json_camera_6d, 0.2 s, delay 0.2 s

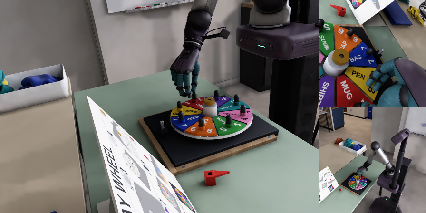R 100 -50 858, 12 89 45, -58 43 -69, 26, tips 15 26 124, 24 68 125, 6 67 125, -10 40 66, -22 40 59. Base. Camera 448, -12 -89 -45
{"arm": {"position": [0.100, -0.050, 0.858], "rotation": [0.808, 0.173, -0.563, -0.577, 0.430, -0.695], "gripper": 0.026, "thumb": [0.015, 0.026, 0.124], "index": [0.024, 0.068, 0.125], "middle": [0.006, 0.067, 0.125], "ring": [-0.010, 0.040, 0.066], "little": [-0.022, 0.040, 0.059]}, "base": [0.000, 0.000, 0.000]}

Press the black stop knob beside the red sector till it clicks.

{"arm": {"position": [0.103, -0.043, 0.863], "rotation": [0.808, 0.174, -0.564, -0.577, 0.428, -0.695], "gripper": 0.027, "thumb": [0.015, 0.026, 0.125], "index": [0.024, 0.068, 0.125], "middle": [0.006, 0.068, 0.125], "ring": [-0.010, 0.040, 0.066], "little": [-0.021, 0.040, 0.059]}, "base": [0.000, 0.000, 0.000]}
